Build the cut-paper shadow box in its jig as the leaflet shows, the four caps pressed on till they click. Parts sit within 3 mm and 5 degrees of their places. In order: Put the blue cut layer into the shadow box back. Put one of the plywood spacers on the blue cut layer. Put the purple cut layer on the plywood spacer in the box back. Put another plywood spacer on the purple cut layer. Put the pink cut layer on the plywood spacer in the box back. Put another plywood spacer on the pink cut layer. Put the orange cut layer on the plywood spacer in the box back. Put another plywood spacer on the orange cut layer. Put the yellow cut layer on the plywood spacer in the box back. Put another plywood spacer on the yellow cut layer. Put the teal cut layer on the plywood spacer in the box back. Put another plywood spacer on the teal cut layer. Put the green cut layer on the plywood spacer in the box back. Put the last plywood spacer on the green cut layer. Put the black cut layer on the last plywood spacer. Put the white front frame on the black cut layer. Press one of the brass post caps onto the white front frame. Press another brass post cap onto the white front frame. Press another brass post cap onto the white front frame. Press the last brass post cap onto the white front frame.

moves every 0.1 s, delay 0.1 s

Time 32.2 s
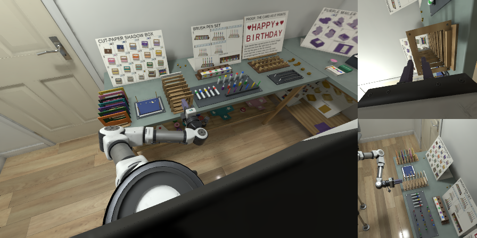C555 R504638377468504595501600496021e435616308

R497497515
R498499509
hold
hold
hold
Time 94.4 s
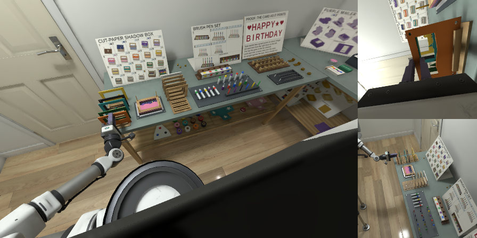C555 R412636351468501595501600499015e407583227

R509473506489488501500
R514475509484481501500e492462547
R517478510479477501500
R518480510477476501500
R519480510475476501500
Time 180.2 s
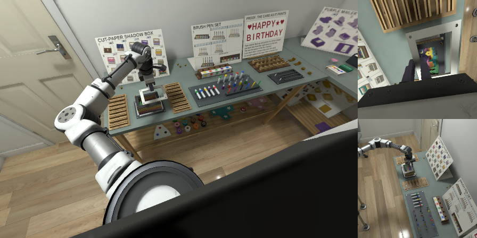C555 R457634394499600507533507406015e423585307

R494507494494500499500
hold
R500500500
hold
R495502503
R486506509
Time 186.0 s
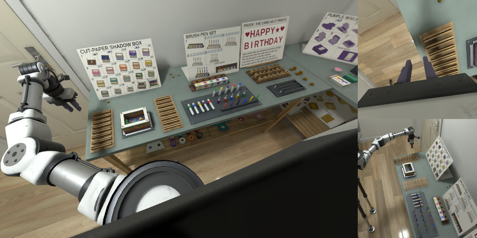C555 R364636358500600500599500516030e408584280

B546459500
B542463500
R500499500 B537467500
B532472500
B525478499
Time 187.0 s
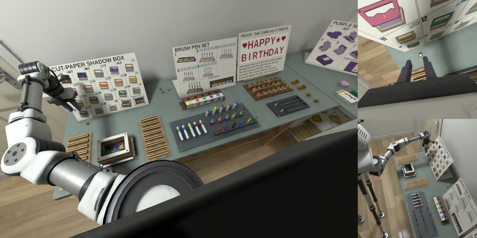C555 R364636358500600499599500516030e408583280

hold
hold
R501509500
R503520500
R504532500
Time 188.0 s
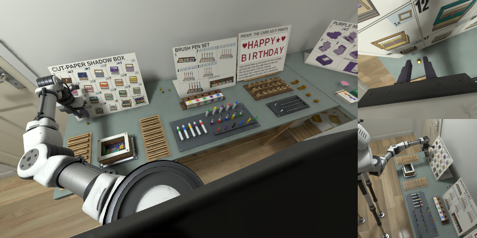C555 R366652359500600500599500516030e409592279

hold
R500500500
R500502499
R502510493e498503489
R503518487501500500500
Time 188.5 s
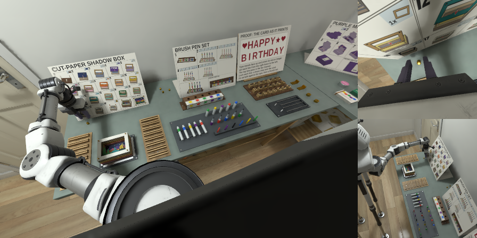C555 R366653358500600500599500515030e409593279

R502521487
R501518492
R501510497
R501504499
hold
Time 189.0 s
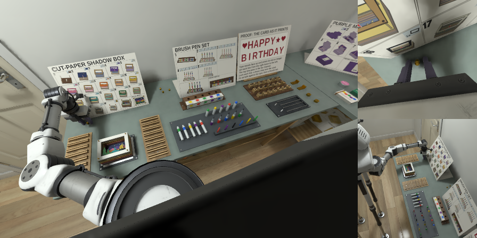C555 R367661354500600501599500515030e409598273

hold
R500500500500500500470
hold
hold
hold
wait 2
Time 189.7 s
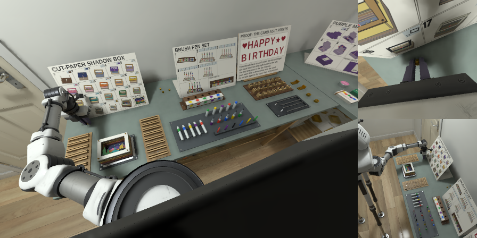C555 R367661354500600501599500515012e409598273

R500493499500501500500
R502481498500503500500
R507472494500510500500
R514472487500521500500
R520474481500529500500e492489470
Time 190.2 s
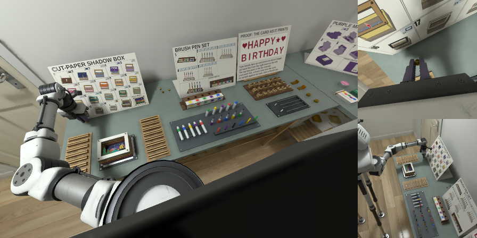C555 R369654352500600501600500506012e407595271

R523475478500533500500
R524475478499535500500
R524475478499536500500
R526476477500535500500e497489471
R528478473500535500500
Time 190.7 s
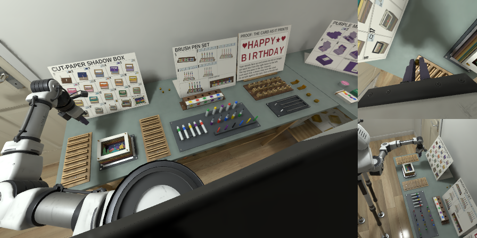C555 R381641341500600500586500449012e404591256

R534481468500534500500
R541487463500533500500
R542493461500530500500e505499459
R539498464499526500500
R529506473499518500500
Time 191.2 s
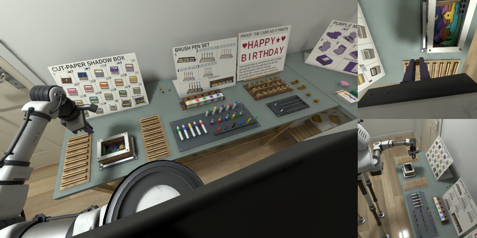C555 R399634324499600501545501411012e405589236

R517516485499510499500
R507517494500504499500
R501510499
hold
hold
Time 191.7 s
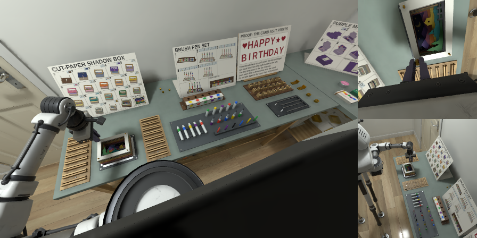C555 R406639318500600500533500406012e407592228

hold
R497503500
R495506499
R496509499
R498508500
R499505500
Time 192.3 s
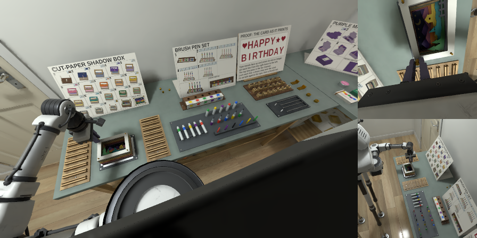C555 R404642318500600500533500406012e408593228

hold
hold
hold
R500502500
R500504500
R500506500
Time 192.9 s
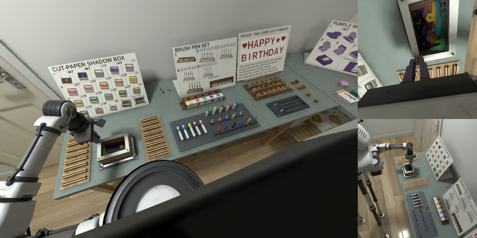C555 R404643318500600500533500406012e408594228

R500507500
R500507500
R500508500
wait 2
R501504500
R501501500
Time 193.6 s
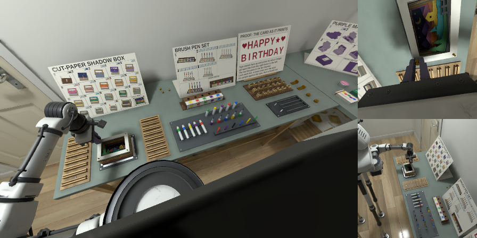C555 R404644318500600501533501406012e408595228

hold
hold
R500501500500500500518
hold
hold
hold
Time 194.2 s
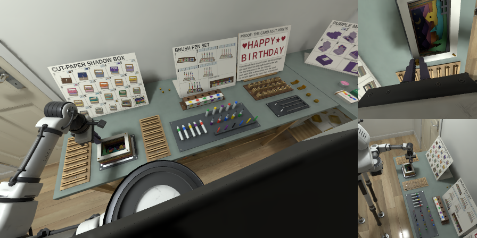C555 R404644318500600500533500406014e408595228

hold
hold
R501497501
R503486501e498491502
R508476504e496486505
R527479513500499498500e495492514
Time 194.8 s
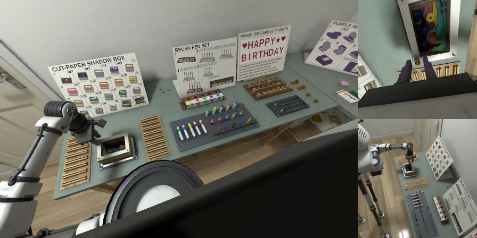C555 R405643318500600500533500406030e408594228

R547490523501498496500e495502525
R559497529502498496500e495505532
R562499530502498496500e496507536
R562498530502498496500e497507540
R562499530501497495500e499508544
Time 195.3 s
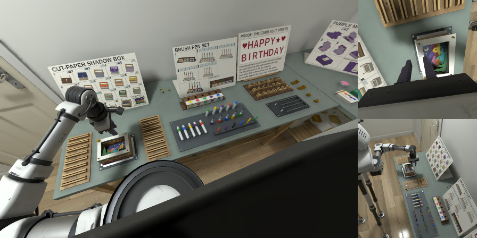C555 R427637329504600502536501407030e405593241

R562499530501497495500e501508546
R562499530502498495500e504507548
R562499529502498495500e507506549
R561499529502497496500e511506552
R561499531502497496500e515505554
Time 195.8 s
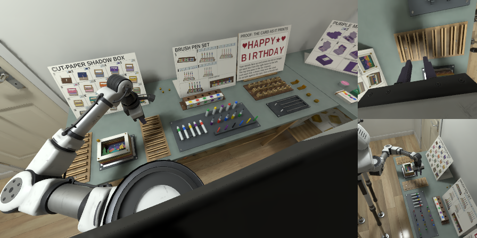C555 R458636344511599505540500408030e406596265

R558501534502498495500e518504553
R547504543502498495500
R534508552502498496500
R517512560501498497500
R504514565501498497500
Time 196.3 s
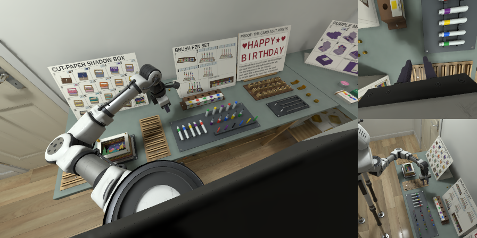C555 R484637365518598509544500410030e416598292

R496516566502498498500e524499535
R494517566502498498500e526497534
R494516566502499498500e530496535
R495516566502499498500e535496536
R495516565502498498500e540495537
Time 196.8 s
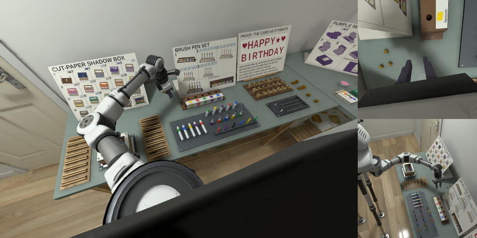C555 R484646401522597510546499411030e434598316

R494516561502498499500e544493536
R494512549502499499500
R495508535502499500500
R496504518
R497501507
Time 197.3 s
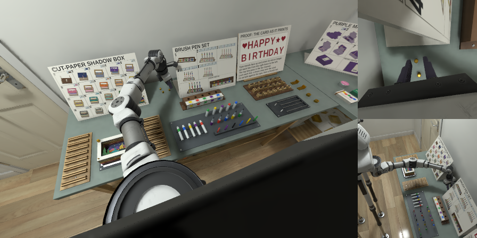C555 R483652424525596512548499412030e451595329

hold
R498500501501500500500
R499502500
R499510498
R498519496
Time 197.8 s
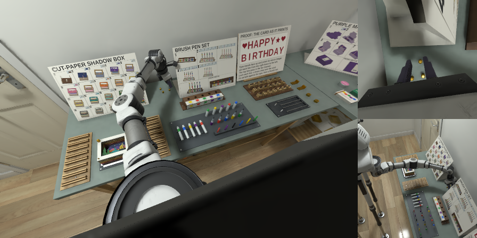C555 R483652426524596513548500412030e452595329

R498522496
R499518497501500500500
R500510499
hold
hold
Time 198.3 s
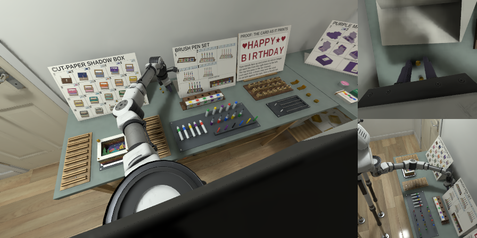C555 R482661425524596514548501412030e452600328

hold
R500500500500500500470
hold
hold
hold
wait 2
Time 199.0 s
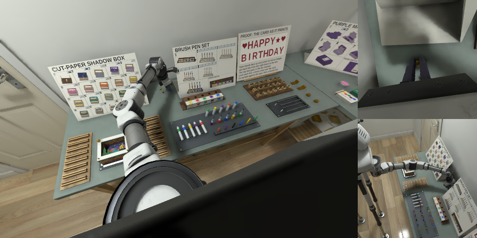C555 R482661425524596514548501412012e452600328

R500493497
R500481492
R500473478499501499500e474495486
R501475457498502497500e459501472
R502481441498503496500e452507461
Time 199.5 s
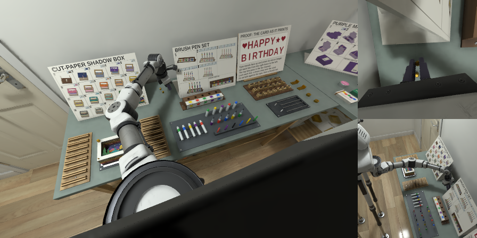C555 R482653419525596514548500412012e446599325

R503484434498503496500e455511456
R504484432497503496500e462512456
R504485432497503496500e468512457
R503485432497504495500e472512456
R503485432497504495500e476511456
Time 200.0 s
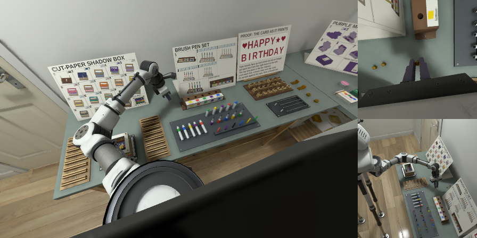C555 R484645385531594510544495410012e425603303

R503484432497503496500e479510456
R503484433497503496500e482508456
R500485433497503496500e484508453
R494486434497504497500e485508449
R481489438e487505444
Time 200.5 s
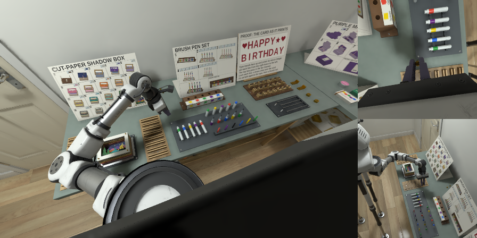C555 R484637348538592505538489408012e413609274

R465492447500503501500e489501440
R451496456501502502500e492499436
R443498461501502503500e497498437
R440499464501501504500e501496440
R440498466501502504500e501486441
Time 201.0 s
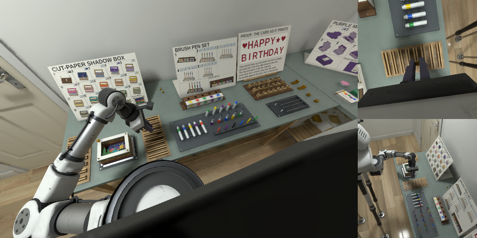C555 R464634327536593505536491407012e410610248

R439499466501502504500e502476442
R439498466502501504500e507480446
R440499465502501504500e510482450
R440498466502501504500e510474455
R443499467501501504500e511478461
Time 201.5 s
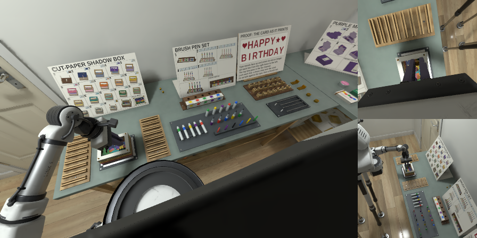C555 R434633309531595507534496406012e413601220

R447501470501501504500e512489470
R460508477501501503500e511501479
R476516487e508507488
R491518495500500501500e505507494
R498510499500500501500e502504499
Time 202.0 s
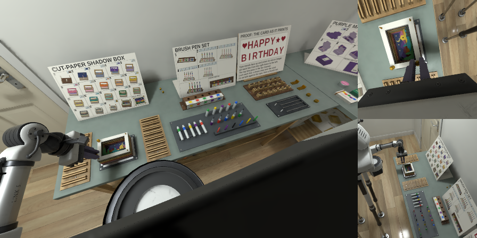C555 R414637298527596509532500405012e418597206

hold
R500500500
hold
R499502500
R498506499
R497509498
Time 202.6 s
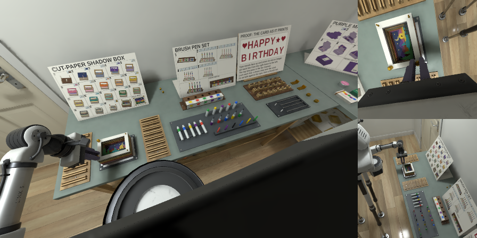C555 R413639298526596509533500405012e419598206

R498510499
R499507500
R500504500
hold
hold
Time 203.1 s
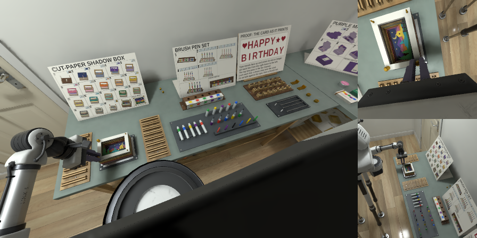C555 R413642297526596509533500405012e419600205

hold
R500502500
R500504500
R500506500
R500506500
R500508500
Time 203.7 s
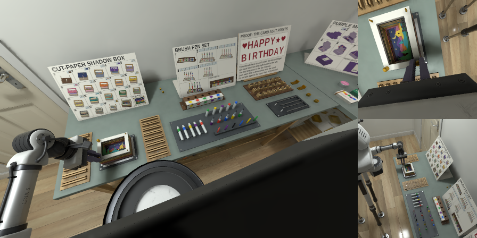C555 R413644297526596509533500405012e420601205

R500509500
hold
hold
R501505500
R501502500
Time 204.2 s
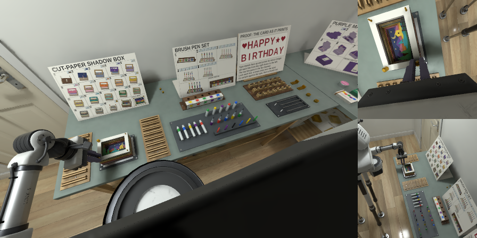C555 R412644297526596509533500405012e420601206

R501501500
hold
hold
R500501500500500500510
R500501500500500500506
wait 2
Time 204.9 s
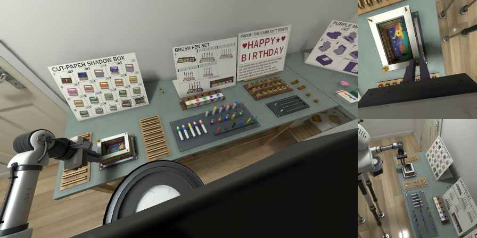C555 R413644297526596509533500405022e420601205

hold
hold
R500497500499500501500
R500490500499500503500
R499487500497500508500
